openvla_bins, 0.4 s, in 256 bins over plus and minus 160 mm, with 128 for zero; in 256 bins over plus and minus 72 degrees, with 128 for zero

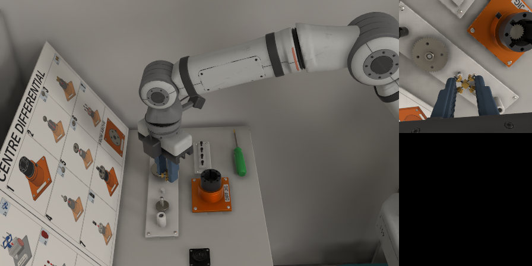R -68 82 1016, 1 76 65, 73 44 -53, 24. Base. Camera 794, -2 -76 -65

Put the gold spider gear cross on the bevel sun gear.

179 120 117 128 128 128 47 128 128 128
